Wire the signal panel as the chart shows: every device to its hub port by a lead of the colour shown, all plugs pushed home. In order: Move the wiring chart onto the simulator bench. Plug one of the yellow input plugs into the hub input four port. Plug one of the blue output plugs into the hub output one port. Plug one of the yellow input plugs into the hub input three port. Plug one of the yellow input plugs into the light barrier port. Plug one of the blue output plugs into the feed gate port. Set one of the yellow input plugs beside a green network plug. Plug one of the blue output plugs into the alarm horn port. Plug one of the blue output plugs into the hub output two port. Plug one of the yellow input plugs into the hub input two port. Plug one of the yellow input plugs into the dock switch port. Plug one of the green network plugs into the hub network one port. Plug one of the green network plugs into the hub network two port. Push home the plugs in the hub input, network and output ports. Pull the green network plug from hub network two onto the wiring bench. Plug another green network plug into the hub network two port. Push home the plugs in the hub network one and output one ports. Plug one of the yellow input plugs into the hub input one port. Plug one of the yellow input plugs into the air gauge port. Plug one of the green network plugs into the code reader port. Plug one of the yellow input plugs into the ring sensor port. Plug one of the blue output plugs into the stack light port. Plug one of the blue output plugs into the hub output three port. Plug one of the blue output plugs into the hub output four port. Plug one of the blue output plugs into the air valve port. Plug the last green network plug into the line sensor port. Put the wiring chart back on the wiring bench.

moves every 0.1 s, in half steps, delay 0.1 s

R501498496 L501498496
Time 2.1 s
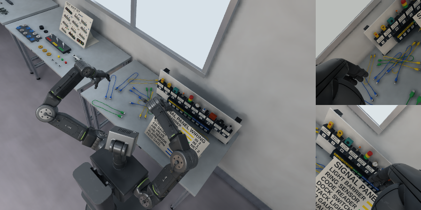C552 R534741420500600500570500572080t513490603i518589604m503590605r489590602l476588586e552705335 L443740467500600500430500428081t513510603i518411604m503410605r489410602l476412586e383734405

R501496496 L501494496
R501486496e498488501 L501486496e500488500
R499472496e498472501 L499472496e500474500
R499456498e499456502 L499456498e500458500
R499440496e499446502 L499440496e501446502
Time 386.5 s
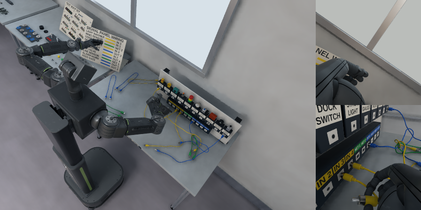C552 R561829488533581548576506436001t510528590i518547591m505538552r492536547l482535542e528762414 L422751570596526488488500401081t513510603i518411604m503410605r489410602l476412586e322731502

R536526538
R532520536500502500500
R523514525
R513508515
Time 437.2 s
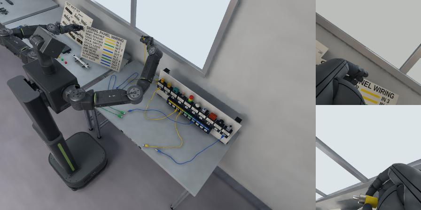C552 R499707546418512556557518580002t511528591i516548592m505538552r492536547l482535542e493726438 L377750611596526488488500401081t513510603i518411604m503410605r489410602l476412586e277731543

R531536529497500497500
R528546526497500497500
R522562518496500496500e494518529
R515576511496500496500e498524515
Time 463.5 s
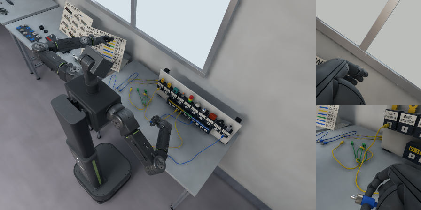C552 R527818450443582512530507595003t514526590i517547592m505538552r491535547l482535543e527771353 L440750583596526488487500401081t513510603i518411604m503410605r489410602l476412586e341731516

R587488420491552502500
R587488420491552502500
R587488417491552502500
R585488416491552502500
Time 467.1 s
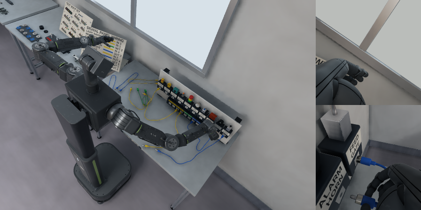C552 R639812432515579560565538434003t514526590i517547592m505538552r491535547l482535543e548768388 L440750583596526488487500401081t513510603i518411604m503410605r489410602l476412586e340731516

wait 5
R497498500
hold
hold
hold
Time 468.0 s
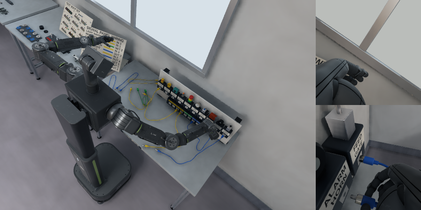C552 R639813433515579560565537434003t514526590i517547592m505538552r491535547l482535543e548768389 L440750583596526488487500401081t513510603i518411604m503410605r489410602l476412586e340731516

R500498500499498501500
R503496503497498503500
R505496509
R507496510
R507498510
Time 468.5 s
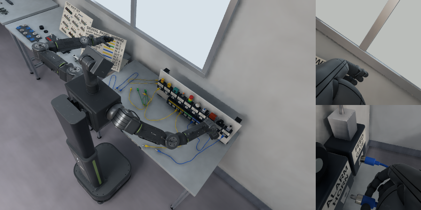C552 R639812434514580559565537434003t514526590i517546592m505538552r491535547l482535543e549768391 L440750583596526488487500401081t513510603i518411604m503410605r489410602l476412586e340731516

R505498509
R504498504
hold
hold
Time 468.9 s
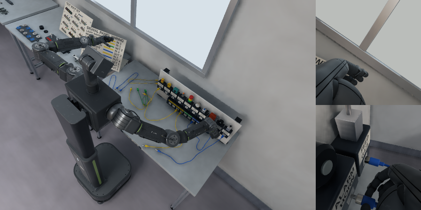C552 R640812435514580559565537434003t514526590i517547592m505538552r491535547l482535543e549767394 L440750583596526488487500401081t513510603i518411604m503410605r489410602l476412586e340731516

hold
hold
R497494503t503515493i502486491r500501500
R496490504t503516492i502485490
R497490505
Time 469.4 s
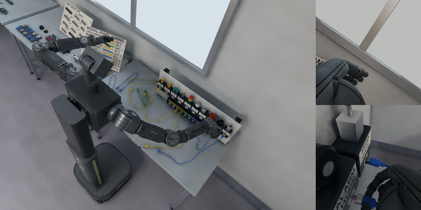C552 R641812435514580559565537434003t513526590i516547592m505538552r491535547l482535543e549767394 L440750583596526488487500401081t513510603i518411604m503410605r489410602l476412586e340731516

R500492506r500501499
R502494509
R502496511
R504496513
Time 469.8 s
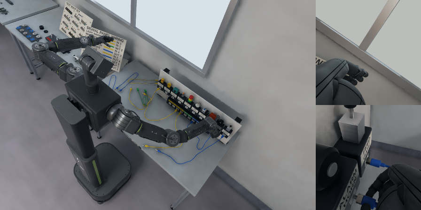C552 R641811436514580559565537434003t514527590i515547592m505538552r492536547l482535543e549766394 L440750583596526488487500401081t513510603i518411604m503410605r489410602l476412586e340731516

R505496514
R508496517
R508496517
R508496517
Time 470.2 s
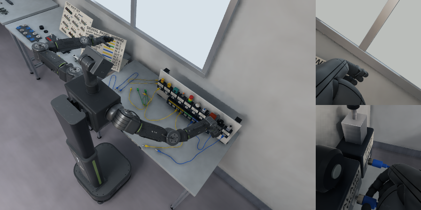C552 R641811437514580558565537433003t513527590i515547592m505538552r492536547l482535543e550766396 L440750583596526488487500401081t513510603i518411604m503410605r489410602l476412586e341731516

hold
hold
hold
hold
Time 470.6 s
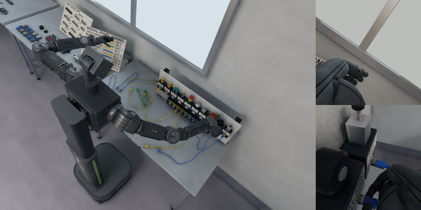C552 R642811438514580558565537433003t512527590i515547592m505538552r492536547l482535543e550765398 L440750583596526488487500401081t513510603i518411604m503410605r489410602l476412586e341731516

hold
R500498508t504513494i503486491m500499501r500500501
R500498506500500500500t503506498i501495496m500499504r500498502l500500502
R498498504t502497501i499506499m500500506r500499504l501498506
R499498501t502493502i499510499m500499508r500499504l500499504
R497500497t502492502i499510500m500499506r500499503
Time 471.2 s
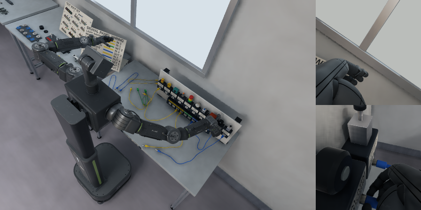C552 R642811438514580559565537434005t513526590i515551591m505537557r492535550l482533547e550765399 L440750583596526488487500401081t513510603i518411604m503410605r489410602l476412586e340731516

R496500493t501495500r500500502l500500502
Rt500499499i499502500m500500503r500500502
Rm500500503
Ri500499500m500501503r500500502l500500501
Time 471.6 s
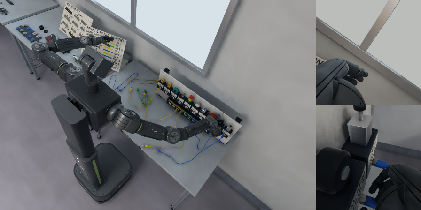C552 R642811438514580558565537434014t514520591i514559591m505536561r492535553l482533549e550765398 L440750583596526488487500401081t513510603i518411604m503410605r489410602l476412586e340731516

R499498496
R498482489m500501503
R494466476r500499501
R479456452m499500500
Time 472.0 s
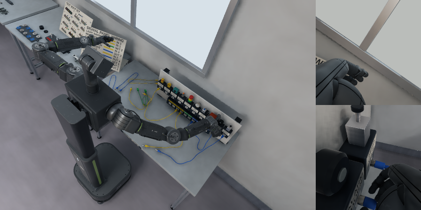C552 R642810437514580558565537433014t514521590i514558591m505537564r492535555l482533550e550765397 L440750583596526488487500401081t513510603i518411604m503410605r489410602l476412586e340731516

R458454433m500500498
R449460428e478500388
R451468436e479494401
R465480458e485490435
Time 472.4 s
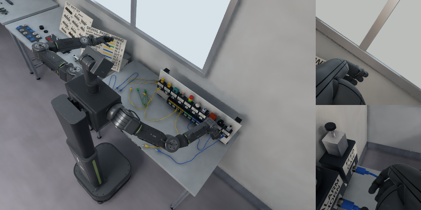C552 R637804428515580558564537433014t514521590i514558591m505537563r492534555l482533550e548766384 L440750583596526488487500401081t513510603i518411604m503410605r489410602l476412586e340731516

hold
hold
hold
hold
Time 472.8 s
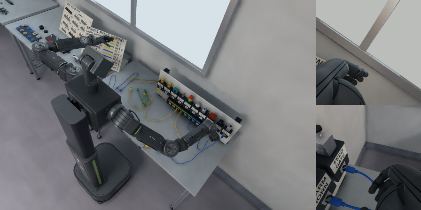C552 R634802425514580558565537433014t514521590i514558591m505537563r492534555l482533550e546765376 L440750583596526488487500401081t513510603i518411604m503410605r489410602l476412586e340731516

hold
hold
hold
R475508493499486496500
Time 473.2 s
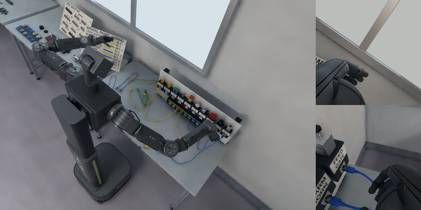C552 R634802424514580558565537433014t514521590i514558591m505537563r492534555l482533550e546765376 L440750583596526488487500401081t513510603i518411604m503410605r489410602l476412586e340731516

R450516486497470494500
R429522478496458493500
R419524476496452493500
R415524477498450491500
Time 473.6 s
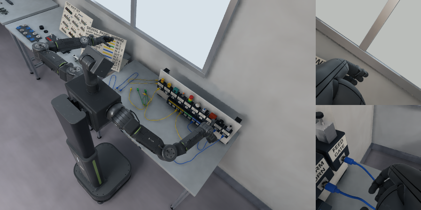C552 R627805422509580559574534442014t514521590i514558591m505537563r492534555l482533550e543764369 L440750583596526488487500401081t513510603i518411604m503410605r489410602l476412586e340731516

R413524478498448491500
R413520478498448491500
R412518480498446491500
R412516480500446492500
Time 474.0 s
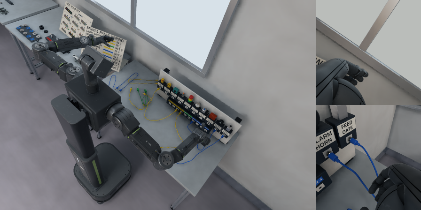C552 R614808419497581558588529463014t514521590i514558591m505537563r492534555l482533550e537759355 L440750583596526488487500401081t513510603i518411604m503410605r489410602l476412586e340731516

R412516480500448492500
R412514477502448490500
R412514474502448490500
R412512474502448490500
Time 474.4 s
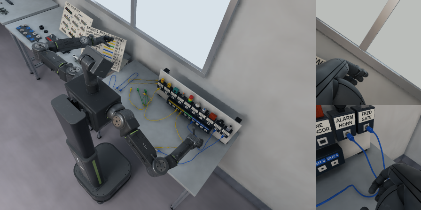C552 R601811416486582556596525489014t514521590i514558591m505537563r492534555l482533550e529758346 L440750583596526488487500401081t513510603i518411604m503410605r489410602l476412586e340731516

R412512474502450490500
R414512475505450490500
R414514475505450490500
R414516475506448492500
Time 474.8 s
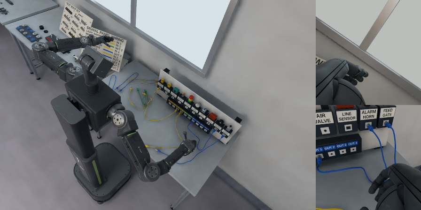C552 R587813413476582552597519515014t514521590i514558591m505537563r492534555l482533550e519762340 L440750583596526488487500401081t513510603i518411604m503410605r489410602l476412586e341731516

R415518477506448492500
R416524478506448492500
R419528478507448493500
R419534478507448493500
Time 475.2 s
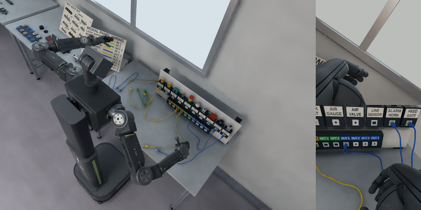C552 R574816409467582546590514540014t514521590i514558591m505537563r492534555l482533550e509765336 L440750583596526488487500401081t513510603i518411604m503410605r489410602l476412586e341731516

R422540479507448493500
R423544480509448495500
R426548483509450495500
R432552483509450495500
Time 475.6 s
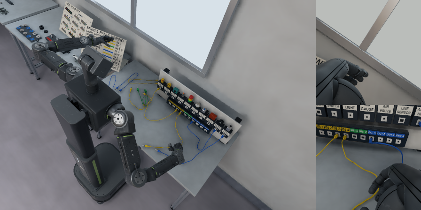C552 R562822406458582539577509563014t514521590i514558591m505537563r492534555l482533550e502768335 L440750583596526488487500401081t513510603i518411604m503410605r489410602l476412586e341731516

R439556485509450495500
R454566488510448496500
R469572493510450496500
R485570498509456498500
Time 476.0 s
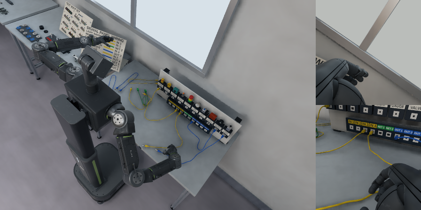C552 R553831404451581531558504582014t514521590i514558591m505537563r492534555l482533550e500773337 L440750583596526488487500401081t513510603i518411604m503410605r489410602l476412586e341731516

R494558500506464497500
R499538501
R499520499501488499500
hold
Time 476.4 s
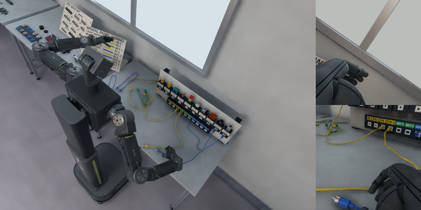C552 R552840403447581525542500591014t514521590i514558591m505537563r492534555l482533550e505778343 L440750583596526488487500401081t513510603i518411604m503410605r489410602l476412586e341731516

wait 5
R500500500
hold
hold
hold
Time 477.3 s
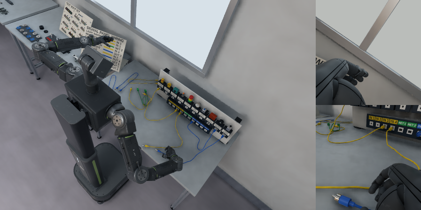C552 R552840403446581524541500591014t514521590i514558591m505537563r492534555l482533550e505778343 L440750583596526488487500401081t513510603i518411604m503410605r489410602l476412586e341731516

R478504509504498499500e490500495
R456508520506496497500
R443514527507494496500
R445520528507494496500
R459528520
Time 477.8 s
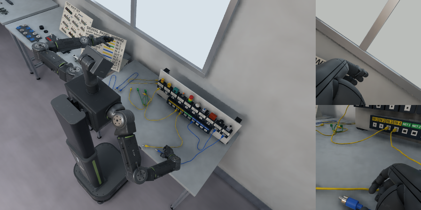C552 R547841406447581525540498592014t514521590i514558591m505537563r492534555l482533550e503779342 L440750583596526488487500401081t513510603i518411604m503410605r489410602l476412586e341731516

R474532513
R485530508
R491526502
hold
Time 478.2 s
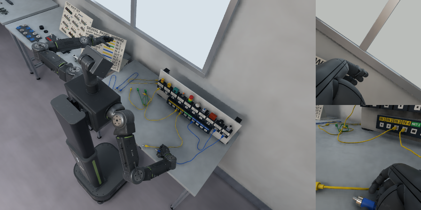C552 R542846409447581526538495592014t514521590i514558591m505537563r492534555l482533550e500782344 L440750583596526488487500401081t513510603i518411604m503410605r489410602l476412586e341731516

hold
R497506500
Rt499502501i500497500
Rt500504501i501495500
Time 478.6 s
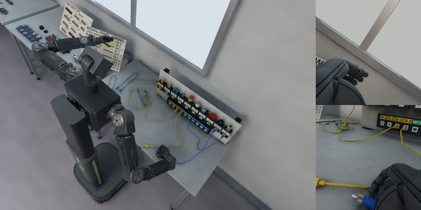C552 R542847409447581526538495592014t515521590i514558591m505537562r492534555l482533550e499782344 L440750583596526488487500401081t513510603i518411604m503410605r489410602l476412586e341731516

hold
Rt499499501i501495500
Ri500495500
Ri500495500
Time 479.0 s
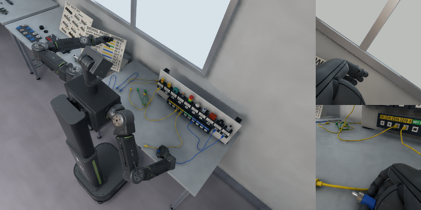C552 R542847409448581526538495592009t516523590i515553591m505537562r492534555l482533550e499782344 L440750583596526488487500401081t513510603i518411604m503410605r489410602l476412586e341731516

R499504499501500501500i500495500
Ri500495500
Ri500495500
Ri501495500
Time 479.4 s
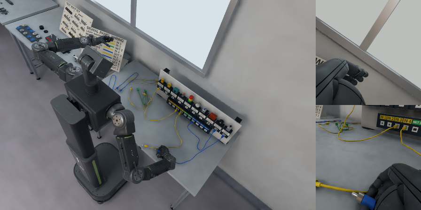C552 R542847409448581526538495592007t516522590i515548592m505537562r492534555l482533550e499782344 L440750583596526488487500401081t513510603i518411604m503410605r489410602l476412586e341731516

Rt499501500i501498499
Rt499506498i501494496m500500498r500500499l500500499
Rt500510497i502491494m500500497r500500497l500500498
Rt500511497i502490494l501500498
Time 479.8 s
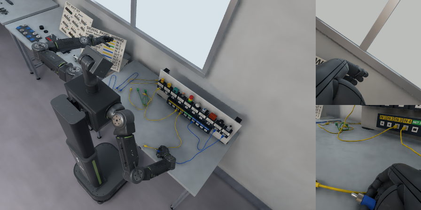C552 R542847409447581526538495592005t516523590i516545592m505537562r492534555l482533550e499782344 L440750583596526488487500401081t513510603i518411604m503410605r489410602l476412586e341731516

R499504499t500510496m500500497l501500498
Ri502489494r500500498l501500498
Rm500500497r500500498
Rr500500498l500500498
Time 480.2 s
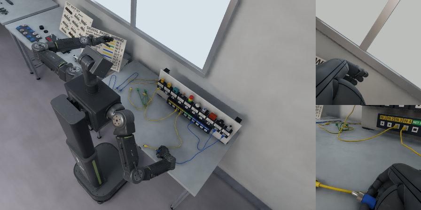C552 R542847409447581526538495592003t516526590i516546592m506537558r492534552l483533547e499782344 L440750583596526488487500401081t513510603i518411604m503410605r489410602l476412586e341731516

hold
Rt500510496i502488493m500500498r500500498l500500498
hold
hold
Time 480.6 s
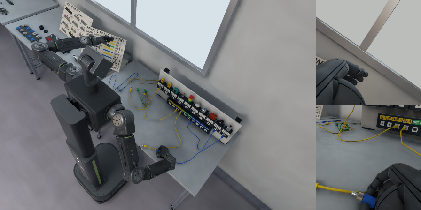C552 R542847409447581526538495592003t516526590i516546592m506537556r492533550l482533545e499782344 L440750583596526488487500401081t513510603i518411604m503410605r489410602l476412586e341731516

Rm500500498r500501499l500501499
hold
R499502499t499509496i502490494m500500499
R499498499t499505498i501497497m500499502r500500502l501499502
Rt499500500i500506499m500500505r500499503l500499505
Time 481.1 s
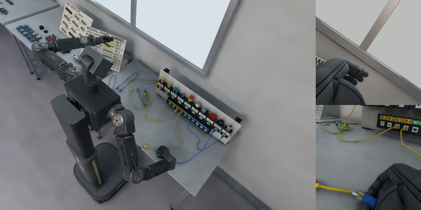C552 R541847409447581526538495592003t516526590i516546592m506537553r492534548l482534544e499783344 L440750583596526488487500401081t513510603i518411604m503410605r489410602l476412586e341731516

R500496500t499498500i499508499m500500505r500500506l500499504
Rt499498501i498508500m500500505
Rt499498501m500500505l500500502
Ri500501500r500500502
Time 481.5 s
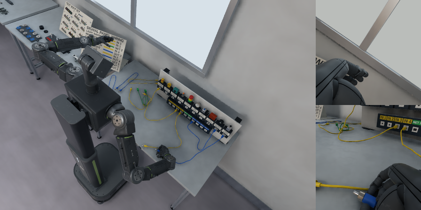C552 R541847409447581526538495592008t515525590i515554591m506537559r492534554l482533548e499782344 L440750583596526488487500401081t513510603i518411604m503410605r489410602l476412586e341731516

Rt500505500i501495500l500500502
hold
Ri500495500
Rt500500499i500499500
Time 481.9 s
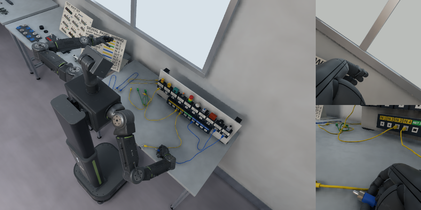C552 R541847409447581526538495592004t514527591i515552592m506537562r492534556l482533550e499782344 L440750583596526488487500401081t513510603i518411604m503410605r489410602l476412586e341731516

Rt500501498i500496498m499500500r499500499l500500499
Rt501505497i502492496m500500497r500500497l500500498
Rt501509495i502489494
Rt501509496i502490495m500500497l501500498
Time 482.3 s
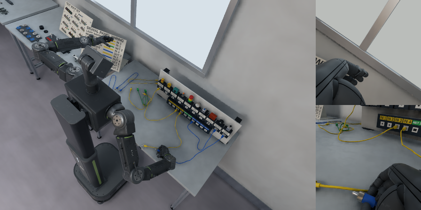C552 R541847409447581526538495592003t514527590i515550591m505537561r492534554l482533549e499782344 L440750583596526488487500401081t513510603i518411604m503410605r489410602l476412586e341731516

Rt501509496m500500497r500500498l501501498
Rr500500498
Rt501509496m500500497r500500498l500500498
Rr500500498l500500498
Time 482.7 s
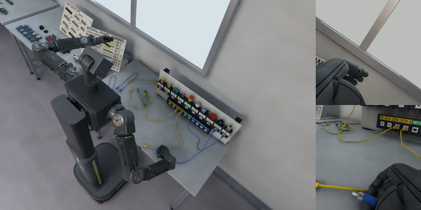C552 R541847409447581526538495592002t514528590i516549591m505537557r492534552l483534547e499782344 L440750583596526488487500401081t513510603i518411604m503410605r489410602l476412586e341731516

hold
Rt501510496m500500498r499500498l500500498
hold
hold
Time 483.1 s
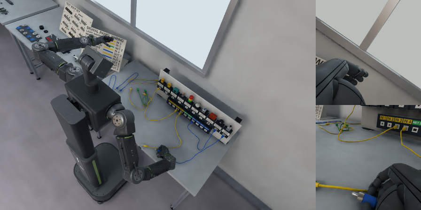C552 R541847409447581526538495592002t514528590i516549591m505537554r492534549l482534544e499782344 L440750583596526488487500401081t513510603i518411604m503410605r489410602l476412586e341731516

R503484500i501490495m500501499r500501499l500501499
R508464503
R529434517
R546414531500502500500
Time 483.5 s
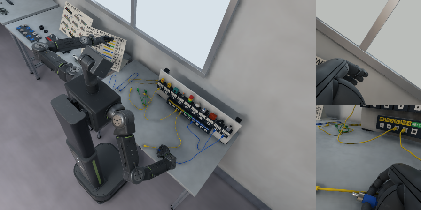C552 R542844409447581526538495592002t514528590i515549591m505538553r492534548l482535543e499782344 L440750583596526488487500401081t513510603i518411604m503410605r489410602l476412586e341731516

R553412536496512501500r500501499
R552420534490526504500
R544430528485538508500e524458479
R538436525484544509500
